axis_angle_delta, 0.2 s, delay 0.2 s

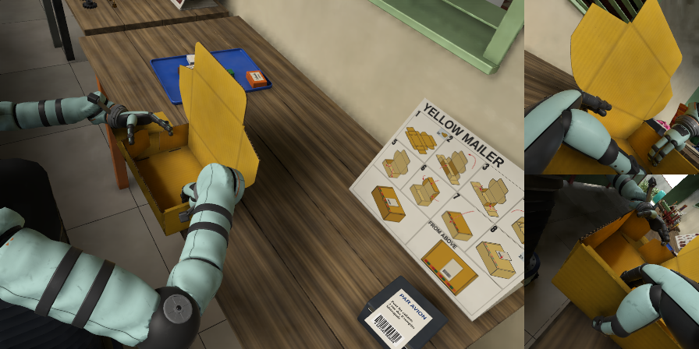R 455 -109 35, 0 -3 -100, -4 100 -3, 37, tips 13 20 105, 18 69 105, 4 69 105. L 436 129 88, -2 -100 -6, -99 3 -13, 81, tips 14 9 103, 18 -89 104, 3 -90 106. Base. Camera 226 -663 776, 42 57 -70, 87 -49 12

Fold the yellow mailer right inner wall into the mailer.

right position: 0.0 -0.6 -0.4; rotation: -1.00 -0.10 0.00 1.1; gripper: 3.1; thumb: 0.0 0.5 0.0; index: 0.0 -0.1 0.0; middle: 0.0 0.0 0.0
left position: 0.0 0.0 -0.1; rotation: -0.51 -0.86 0.05 0.3; thumb: -0.5 0.1 -0.1; index: 0.0 0.0 0.0; middle: 0.0 0.0 0.0
base: 0.0 0.0 0.0
